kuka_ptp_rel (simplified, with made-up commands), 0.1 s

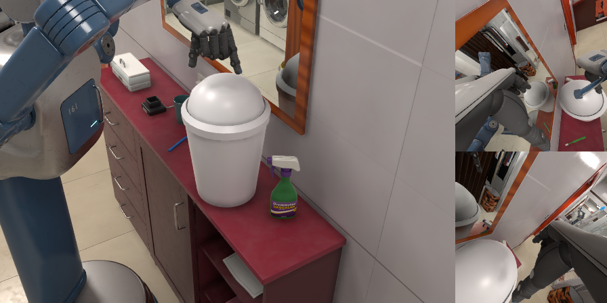R joints 135 6 -92 105 -89 99 -72, 559 136 518, 14 -7 -99, 96 -24 15, 97, tips 21 -16 175, 22 143 178, 9 62 106, -14 57 94, -30 55 85. L joints 15 129 33 103 126 -87 30, 457 394 743, 0 0 -100, -100 0 0, 136, tips 21 15 175, 30 -148 177, 6 -149 178, -18 -150 173, -40 -147 146. Torso joints 479. Camera 1032 -1085 1160, -27 76 -59, 94 33 0

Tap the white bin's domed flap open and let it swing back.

R: PTP_REL {A1 1.85, A2 -3.31, A3 -0.80, A4 -0.83, A5 1.87, A6 0.52, A7 3.07}
R: GRIP(96.9)
L: PTP_REL {A1 -0.01, A2 -0.03, A3 -0.03, A4 0.09, A5 -0.03, A6 0.05, A7 0.04}
